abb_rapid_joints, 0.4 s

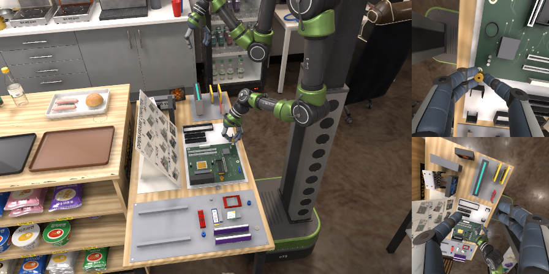R joints 27 -2 142 32 -109 148, 392 -316 405, 0 0 -100, -91 -41 0, 65, tips 0 -42 145, 12 40 146, -12 40 146. L joints -61 -16 91 -41 -64 -98, 273 3 49, 0 0 -100, 100 9 0, 6, tips 0 12 145, 12 -12 146, -12 -10 146. Torso joints 828. Base. Camera 487 1142 1068, -6 -75 -65, -99 11 -4
T_ROB_R: MoveAbsJ [26.7,-1.7,141.8,31.8,-109.0,148.2], vmax, fine, tool0;
T_ROB_R: g_MoveTo 65.2;
T_ROB_R: Set_thumb [0.0,-41.9,145.4];
T_ROB_R: Set_index [11.5,40.4,146.5];
T_ROB_R: Set_middle [-11.5,40.4,146.5];
T_ROB_L: MoveAbsJ [-61.4,-15.9,91.2,-41.0,-63.9,-98.3], vmax, fine, tool0;
T_ROB_L: g_MoveTo 5.8;
T_ROB_L: Set_thumb [0.0,12.1,144.8];
T_ROB_L: Set_index [11.5,-11.8,146.1];
T_ROB_L: Set_middle [-11.5,-9.8,146.1];
Set_torso [827.8];
Set_base [0.0,0.0,0.0];

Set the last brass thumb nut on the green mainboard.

T_ROB_R: g_MoveTo 65.4;
T_ROB_R: Set_thumb [0.0,-42.4,145.1];
T_ROB_R: Set_index [11.5,40.7,146.5];
T_ROB_R: Set_middle [-11.5,40.7,146.5];
T_ROB_L: MoveAbsJ [-61.5,-15.9,90.8,-41.2,-63.6,-97.8], vmax, fine, tool0;
T_ROB_L: g_MoveTo 0.0;
T_ROB_L: Set_thumb [0.0,0.9,140.5];
T_ROB_L: Set_index [11.5,-2.9,142.3];
T_ROB_L: Set_middle [-11.5,-0.5,142.3];
Set_base [-0.1,-0.1,0.0];
